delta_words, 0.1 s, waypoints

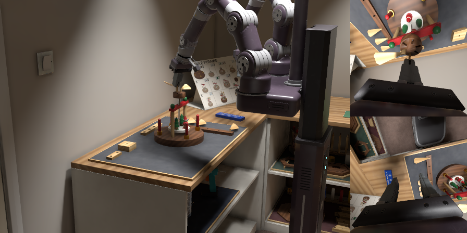R 332 435 2249, 1 100 0, -46 0 -89, 55. L 5 452 2096, -24 92 30, -82 -3 -57, 3. Base. Camera 728, 0 28 96, 100 0 0

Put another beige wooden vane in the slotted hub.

R right 0 tipaway 0 L down 4 close 3
